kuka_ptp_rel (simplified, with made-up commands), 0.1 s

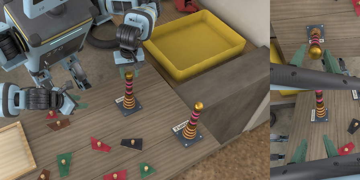R joints 143 56 -105 108 -45 57 -50, 487 -148 187, 0 70 -71, 100 0 0, 41. L joints 139 17 -85 79 105 -104 -147, 536 67 233, 0 2 -100, -52 -85 -2, 46. Torso joints 356. Base. Camera 1081 -413 1033, -46 43 -78, 67 74 1

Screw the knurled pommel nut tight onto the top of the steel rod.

L: PTP_REL {A1 0.13, A2 -0.06, A3 -0.08, A4 -0.35, A5 0.36, A6 -0.07, A7 6.41}
